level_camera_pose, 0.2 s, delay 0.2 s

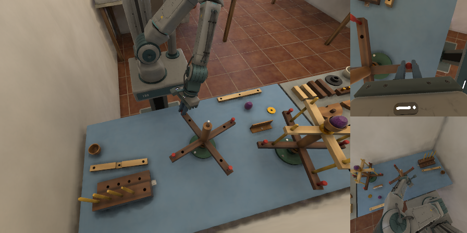R 4 648 440, -28 95 -17, -53 0 85, 16. Base. Camera 799, -4 84 54, 100 5 0
R501662360472595483447500585016 B500500500

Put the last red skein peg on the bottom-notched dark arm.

R504663365472595484448499586000
